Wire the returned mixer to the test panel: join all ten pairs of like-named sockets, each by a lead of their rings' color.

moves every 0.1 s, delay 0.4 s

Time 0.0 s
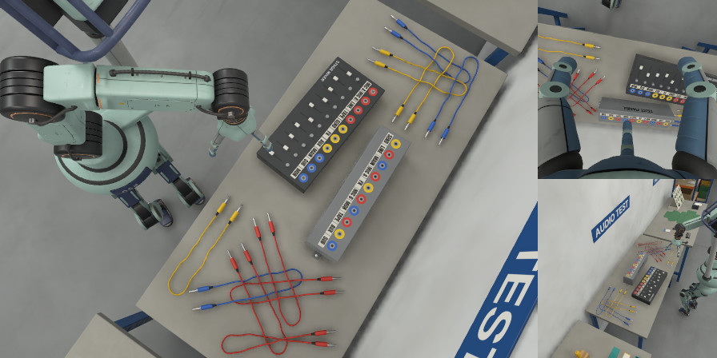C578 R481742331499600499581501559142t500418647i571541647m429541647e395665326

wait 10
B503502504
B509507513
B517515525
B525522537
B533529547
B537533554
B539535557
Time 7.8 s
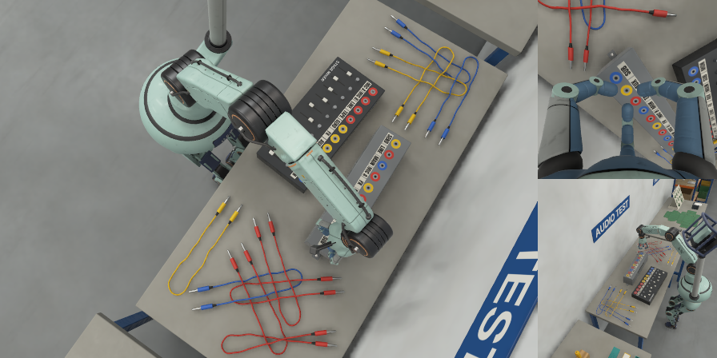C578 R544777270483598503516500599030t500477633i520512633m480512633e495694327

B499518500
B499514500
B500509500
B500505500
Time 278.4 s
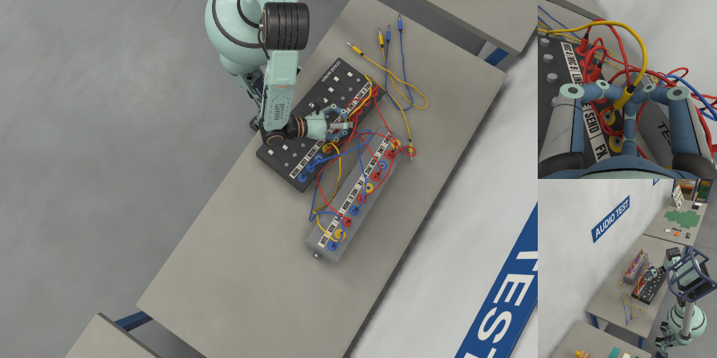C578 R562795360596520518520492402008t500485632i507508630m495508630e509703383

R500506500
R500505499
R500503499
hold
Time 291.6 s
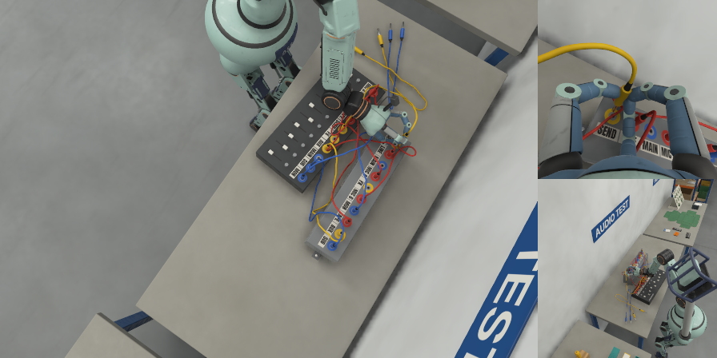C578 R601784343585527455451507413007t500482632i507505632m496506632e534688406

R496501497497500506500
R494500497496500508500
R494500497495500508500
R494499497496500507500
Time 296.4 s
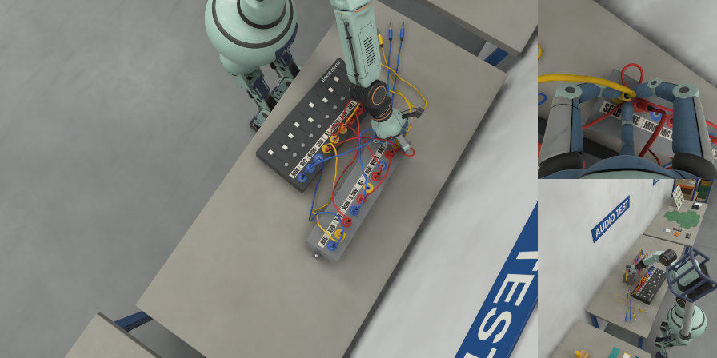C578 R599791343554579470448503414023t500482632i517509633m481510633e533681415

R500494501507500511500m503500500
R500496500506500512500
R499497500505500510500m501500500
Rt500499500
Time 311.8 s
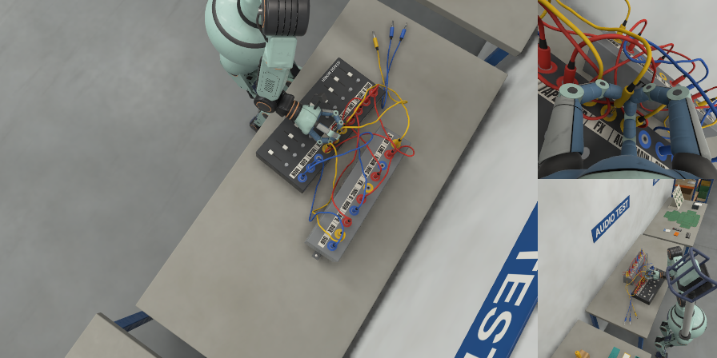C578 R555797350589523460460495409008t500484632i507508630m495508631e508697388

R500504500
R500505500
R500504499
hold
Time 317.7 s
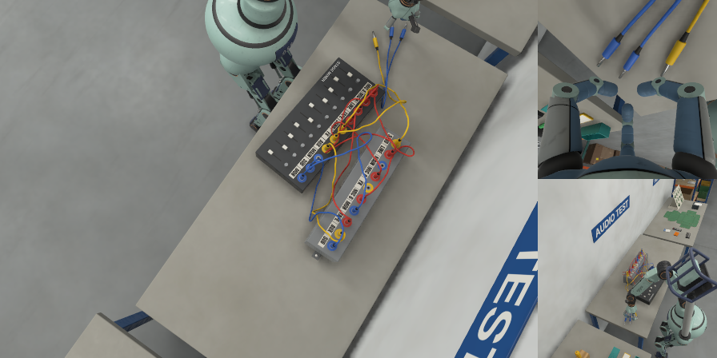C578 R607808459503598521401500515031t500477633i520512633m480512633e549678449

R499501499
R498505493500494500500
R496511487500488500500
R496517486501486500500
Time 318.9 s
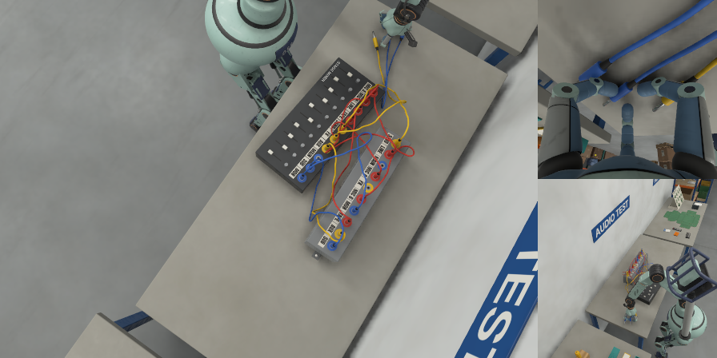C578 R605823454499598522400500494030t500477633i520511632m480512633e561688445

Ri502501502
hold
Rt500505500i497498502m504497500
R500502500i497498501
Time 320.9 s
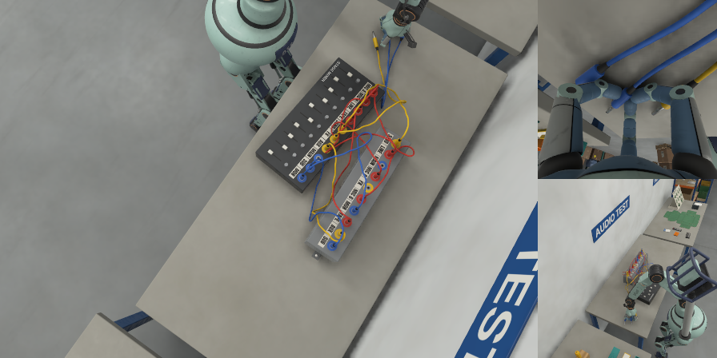C578 R605824454498598521400500494009t500483631i509508628m497507629e561689445

R500458491502499497500t500514491i490489491m507487491
R498447481504498495500t500512493i493491494m504489494
R495445471505497491500t500513492i492490492m504488493
R493449464505496487500t500515490i490489490m506487491
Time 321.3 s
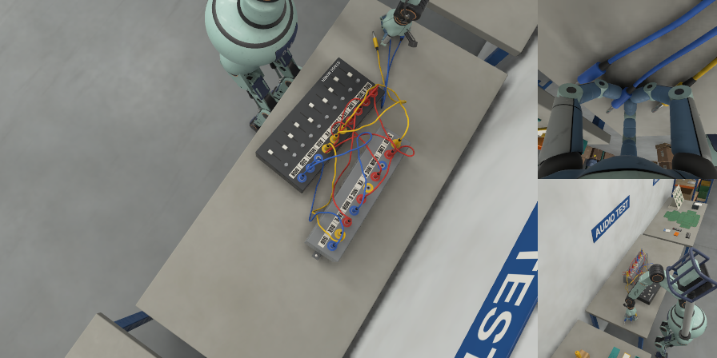C578 R605822454499598521400500494008t500483632i509508629m497507630e561688445

R493453458505495484500t500516489i488488488m508486489
R492457453503493481500t500517488m508485488
R492462449500492478500
R492466447497493475500t500516489m508485489
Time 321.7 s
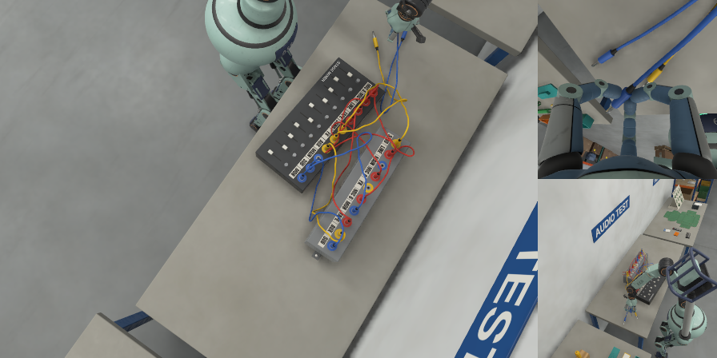C578 R604799444509596527401511491008t500483632i509508629m497506630e545676443

R493468445493493474500
R493470444489492474500
R493473444485493474500
R493475444482494474500t500516488i488488487m507485489
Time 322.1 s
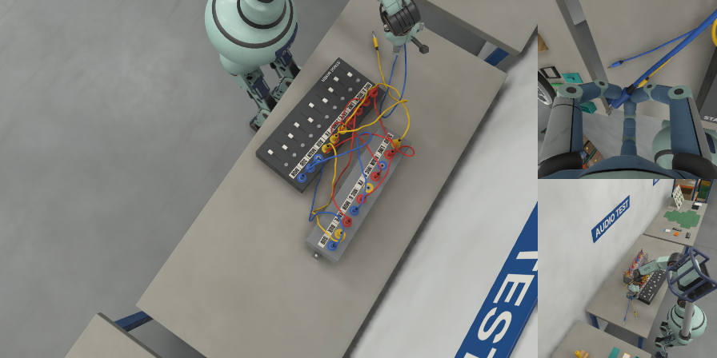C578 R602781424534588533411541482008t500483632i509507629m497506630e528669441

R493477443478495475500
R494479444475496478500m506484490
R493482444473497480500
R493485445471498481500
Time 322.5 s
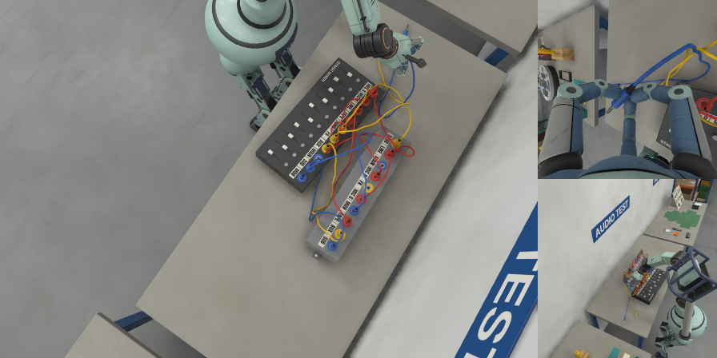C578 R600768399564573524436568465008t500483632i509507629m497506630e521667439

R492490445469499484500
R491495444468501487500m505484491
R490503444468503489500
R489511443468504492500
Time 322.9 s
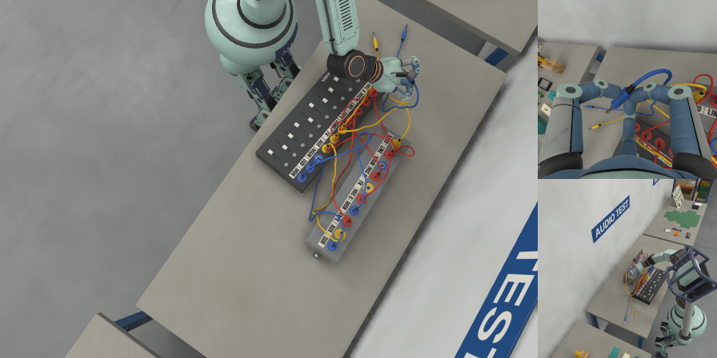C578 R598758374584553506462567436008t500483632i509507629m497506630e519669433

R488522445469506495500
R487533449470507497500i489487487m504484491
R488541459475507500500
R491546471483506501500m503484492
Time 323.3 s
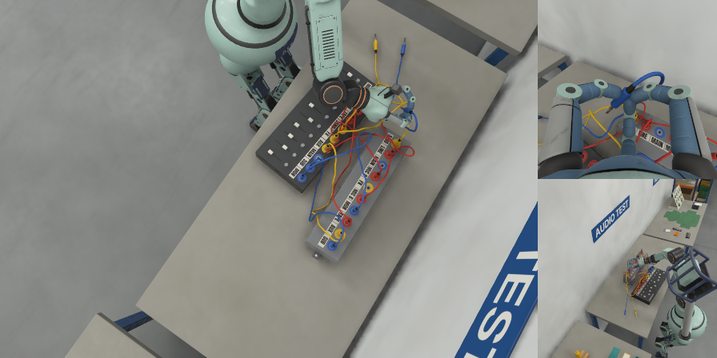C578 R595757349593533484472538412008t500483632i509507629m497506630e520674420

R495543483489504501500
R497533493495503501500t500516491i487491490m513489487
R500521499498501501500t500515492i489493492m510491489
Rt500516491i487491490m512489487
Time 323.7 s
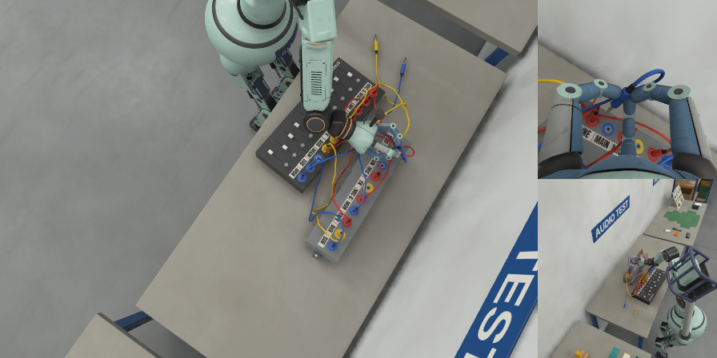C578 R589771327592520465464502407008t500482632i509507629m497505630e522686402

R501503500t500518489i485489487m514487484
Ri484489486
hold
Rt500518488
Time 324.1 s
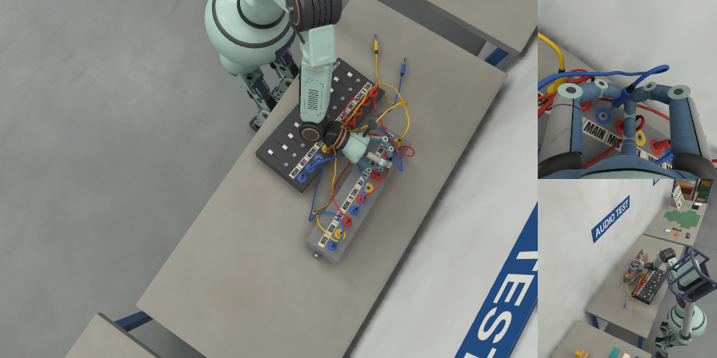C578 R588783324590518461461494408008t500483632i509507630m498506631e525696393

R501502501m514486483
R500504502499500500500
R500505502498500500500
R500505502
R500506501
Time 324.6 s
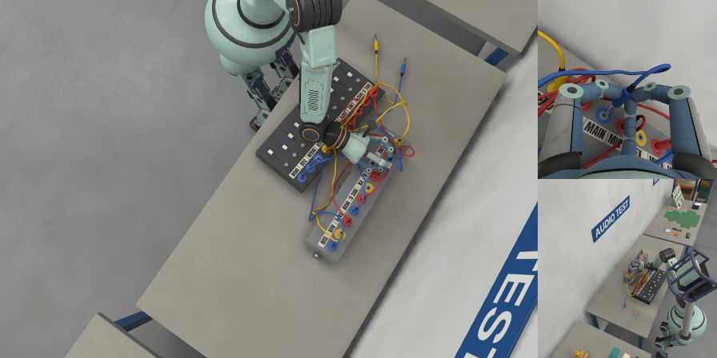C578 R588783324590518461462494408008t500484632i509508630m498507631e525697392

R500506500500500500500
R500506499
R500507500
R500507500
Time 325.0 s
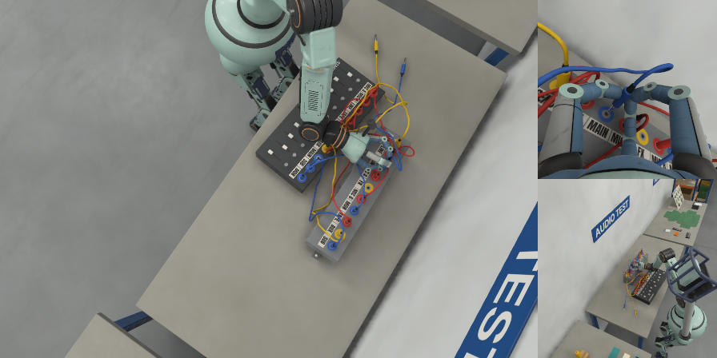C578 R588785325590518461461492408008t500484632i509508630m498507631e525698392

R500506499
hold
hold
hold
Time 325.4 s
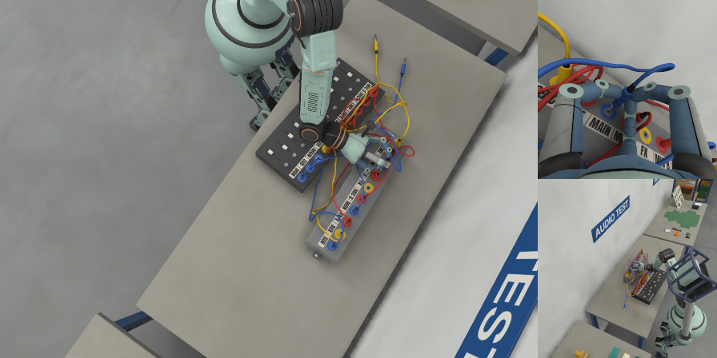C578 R588787325590518461461492408008t500484632i509508630m498507631e525699391

R500501500503500506500t500520486i481487482m517485479
R501501499507500513500t500522484i479485479m519483476
R500501499508500516500t500523483i478485478m519483475
R499502499508500516500m520483475
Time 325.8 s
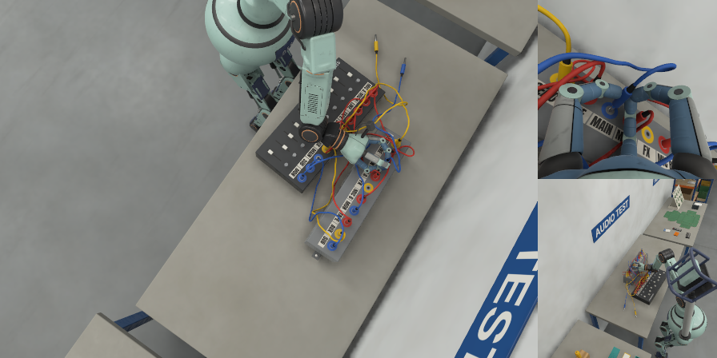C578 R588788325590518461462492408008t500484632i509508630m498507631e526700390

R498504499506500514500t500521485i480486481m518484478
R498506499504500510500t500523483i477485477m520483474
R499505499
R499503499501500502500
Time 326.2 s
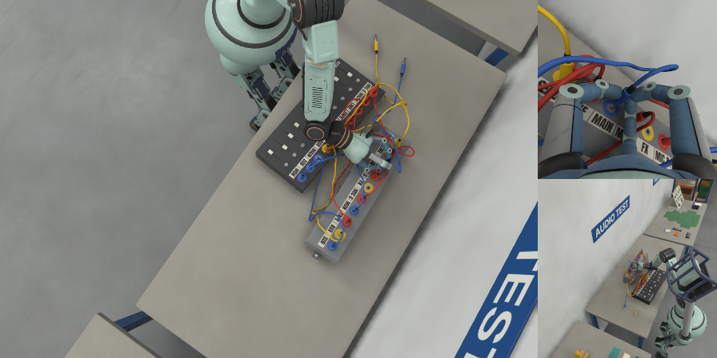C578 R588789325586535463463493407008t500484633i509508630m498507631e525694395

hold
Rt500524482
R499501500501500501500t500523483
R499500500503498506500t500518487i483488484m513486482
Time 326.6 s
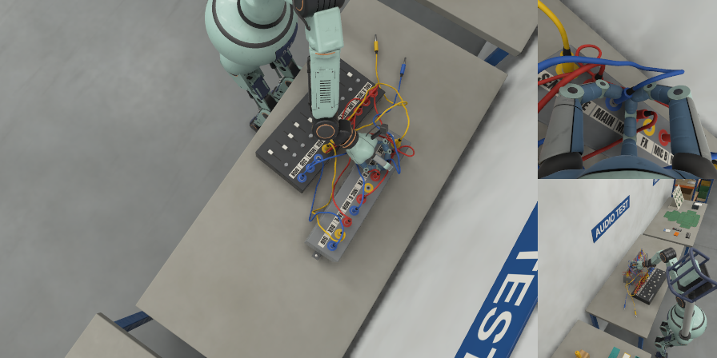C578 R588791325580549465464493407008t500484633i509508631m499507631e526691398

R500499500505496512500t500507495i495495496m499495495
R500499500506495515500t500499499i505500501m488501501
R500499500506494516500t500498500i507501502m486502502
R501498500505495515500m487503501
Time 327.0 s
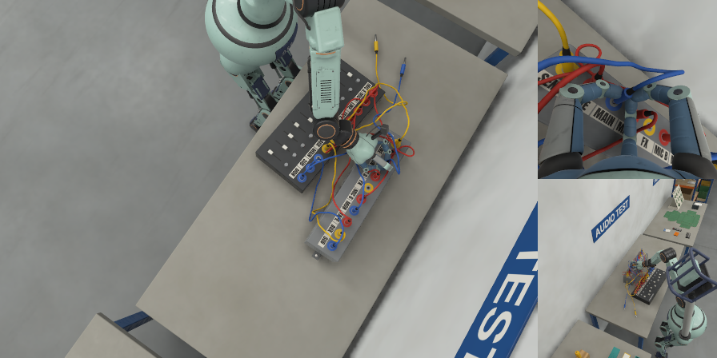C578 R588791325579550466464494407008t500484633i509508631m499507631e526691398

R502497500505495515500i506500502m490501501
R502495501505495515500t500500499m493501500
R501493501505495515500i502500500
R501491501505495516500m498501500
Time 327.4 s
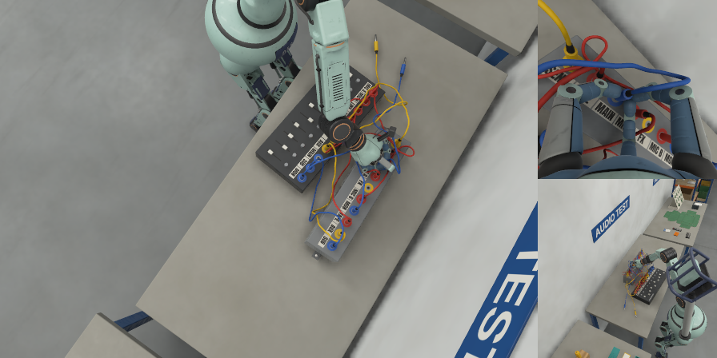C578 R588791325569568476472495404015t500482633i512509631m490508632e526689401

R500491500504495516500m500501501
R500494500504496515500i499500500m502500500
R500497500503497512500m503500500
R500499500502498507500m504500500
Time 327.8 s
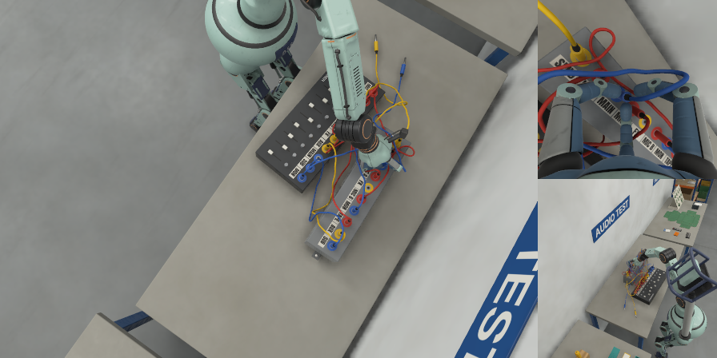C578 R588790326554583485480496402024t500482632i517509633m480509632e529689402

Rm504501500
Rm504501500
hold
Rm502500500
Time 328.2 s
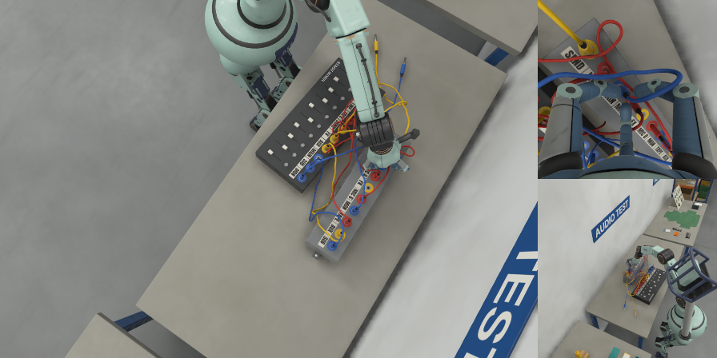C578 R587787326536593492486497401023t500482632i516509633m480509633e532691402

hold
Rt500504501i496498500m505497500
hold
Rt500504500i496497500m505497499
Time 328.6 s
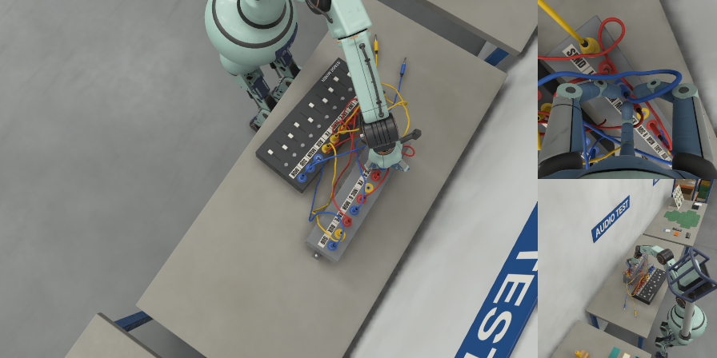C578 R587787326534594494487498401020t500482632i515509633m484509633e533692401

Rt500505500i496497500m506498499
Rt500505500i496497500m505498500
Rt500499500i495497500m501501500
Rt500502498i497498498m504498497
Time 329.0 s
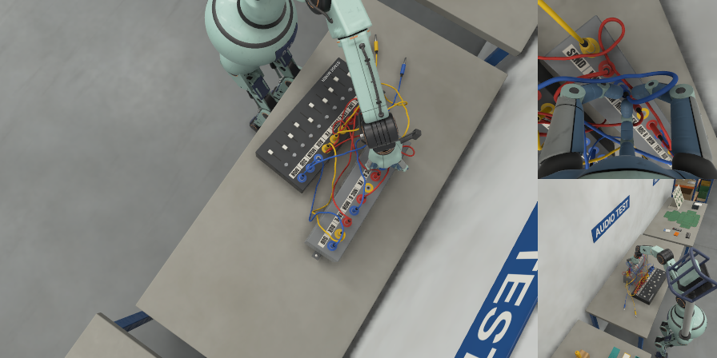C578 R587787326534594493487498401013t500485633i512507633m487506633e533691401

Rt500511492i486492488m516492487
Rt500519486i478488478m524487477
R500500500t500521483i475486472m528485471
R500502500i476486473
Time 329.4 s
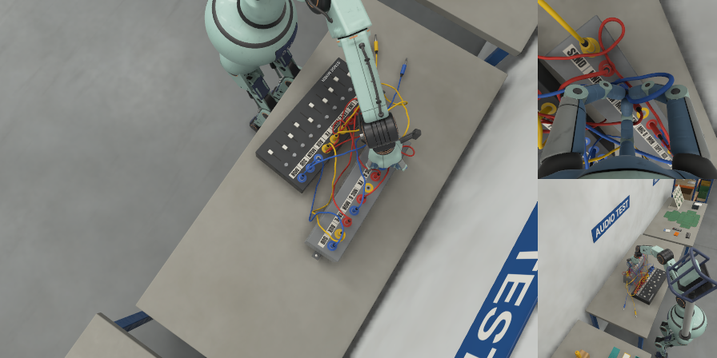C578 R587787326534594493487498401008t500487633i509505634m489506634e533691402

R501507499
R501512499
R501516499
R501519499
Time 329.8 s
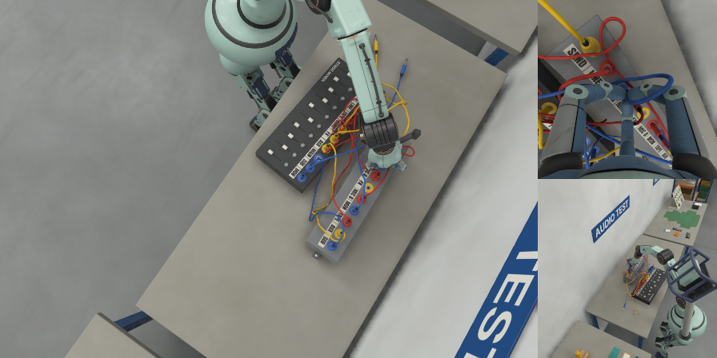C578 R587787326533594494487498401006t500489632i507505632m489506633e533692401

R502517499
R502517499
hold
R502517499
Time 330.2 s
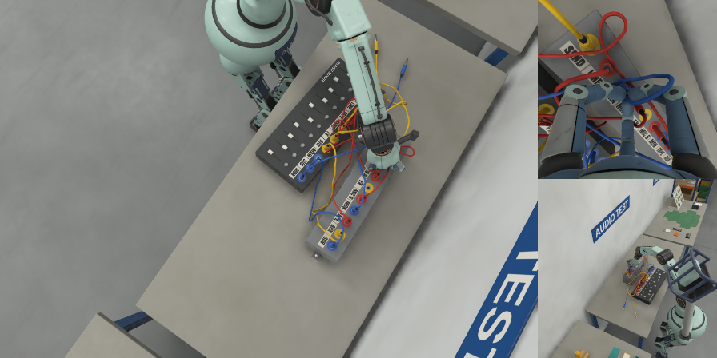C578 R586790326533594494487498401005t500489632i507505632m490506633e533692401

hold
hold
R501509499t500519486i477486476m525485475
R501502500t500509493i487492487m515490487
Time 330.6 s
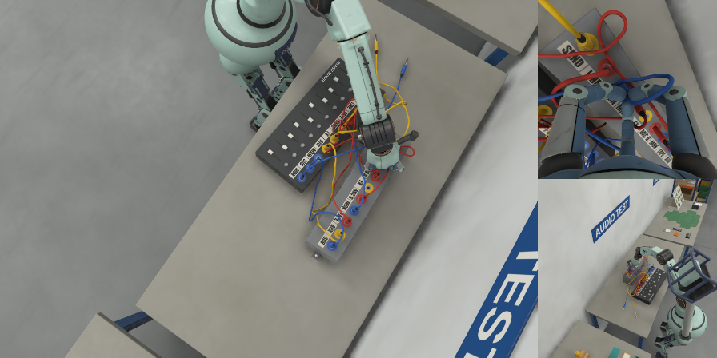C578 R587791326534594493487497401006t500489631i508505632m490507632e533693400

R501500500t500495499i504501497m499500497
R500497500t500488501i512506500m490505500
R497482501t500487502i513508502m489507501
R493465503500501499500t500492502i513507503m488507503
R492450509502504500500t500498500i507504501m492505501
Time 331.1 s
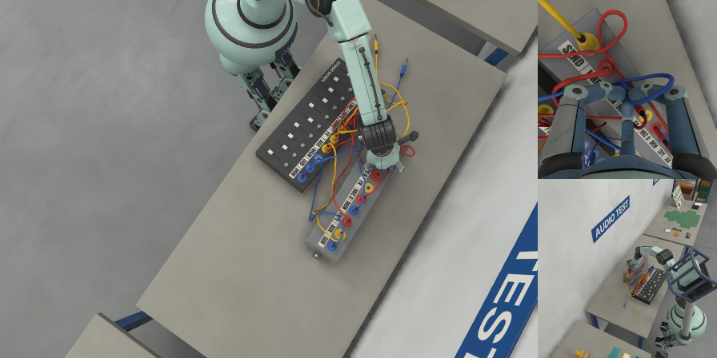C578 R586791326533594494487498401006t500488632i508505632m490506632e533693400

R493445518504508500500i502501501m497502501
R501455533508516500500i499499500m501499500
R510471546513524501500i498499500m503498500
R518492551515528502500
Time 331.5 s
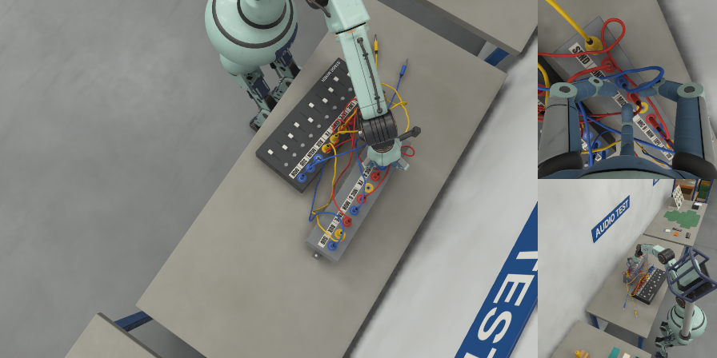C578 R585780327534594493486498401033t500476633i521512633m479512633e531689403

R522507553515530502500
R523515555515530503500
R523518556515530504500
R524519556515530504500
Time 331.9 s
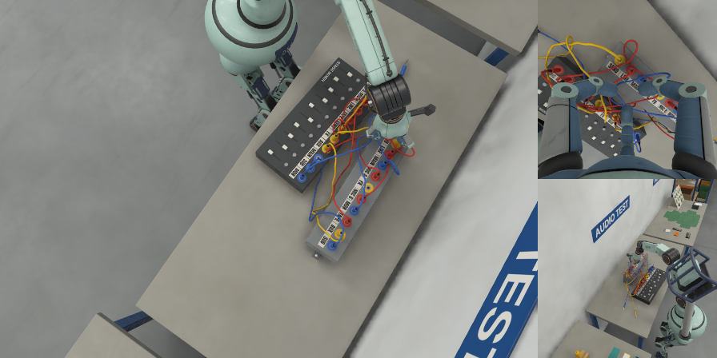C578 R586763343532595497458511410032t500477632i521512633m479512633e528679416

R524520557515531505500
R523521557514530506500
R523522557513529507500
R523525555511529508500
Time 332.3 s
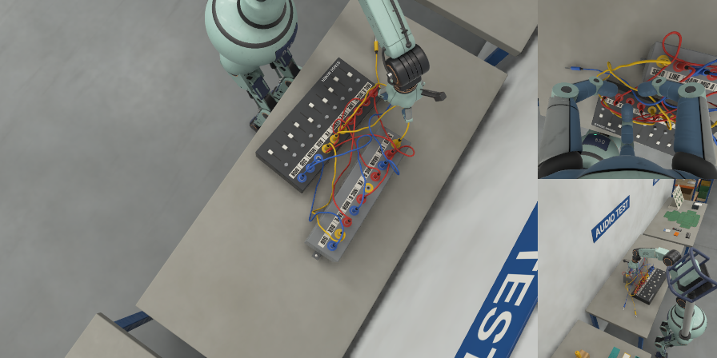C578 R596770367527596504422524442031t500477632i521512633m480511633e529674426

R522529553510528509500
R520534551510526509500
R518538547509524509500
R514541539506519509500
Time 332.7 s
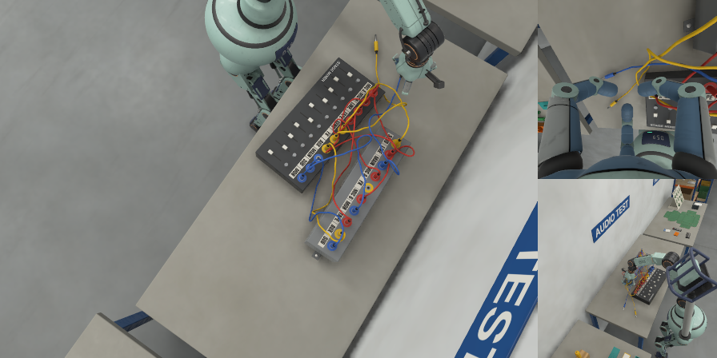C578 R606780393520597512403522486031t500477632i521512633m480511633e534674432

R510542531504514507500
R505535519503509504500
R502525509502505502500
R500514503
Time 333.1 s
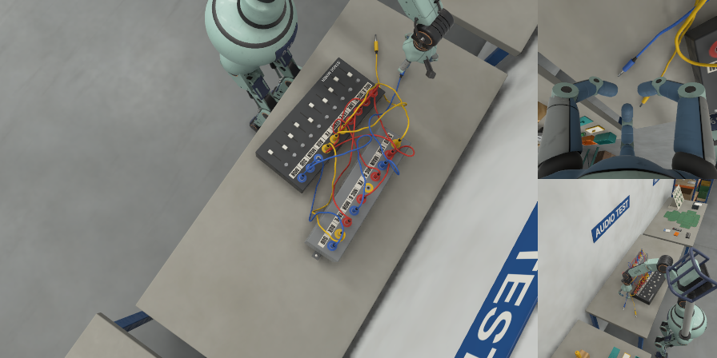C578 R613795414511598517403507525031t500477632i521512633m480511633e544678434

R500505501
hold
hold
R498505495
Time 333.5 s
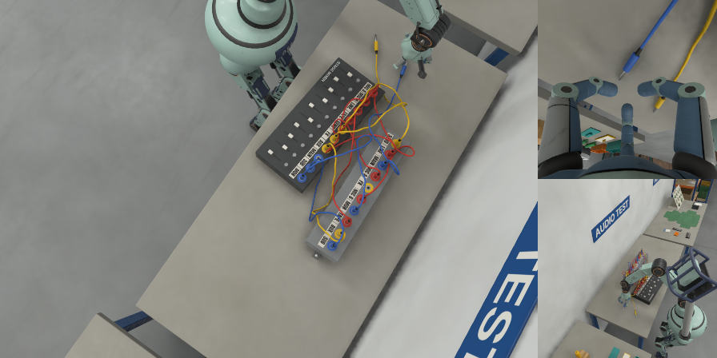C578 R615809422507598520407500537031t500477632i521512633m480511633e554685434

R497512491500501500500
R497518490
R497522492500501500500
R498523495
R499520498
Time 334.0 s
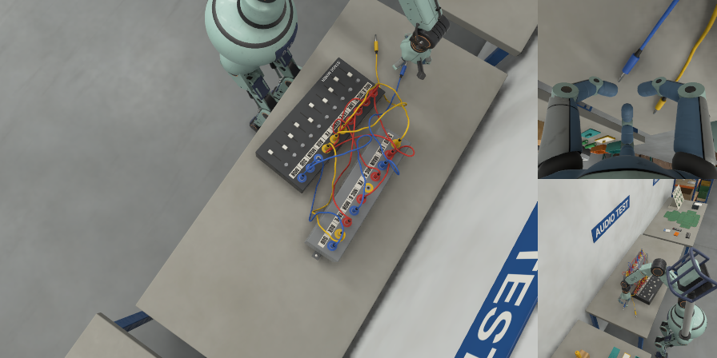C578 R615810421508598520407500536031t500477632i521512633m480511633e555686433

R500515499
R499512500
hold
R500502500
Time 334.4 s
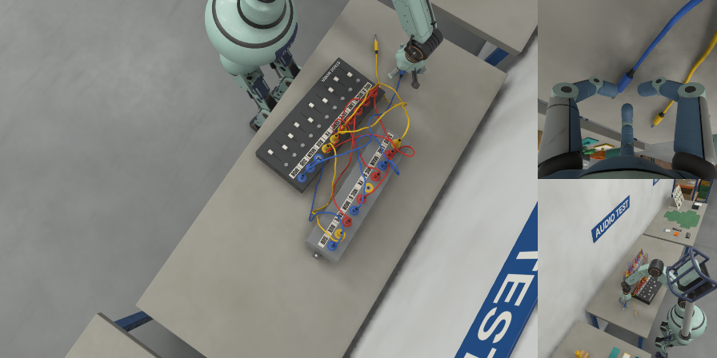C578 R614819418508598520407500538031t500477632i521512633m480511633e558691429

Ri500500501
hold
Rt500504500i497498501m504498500
R500502501
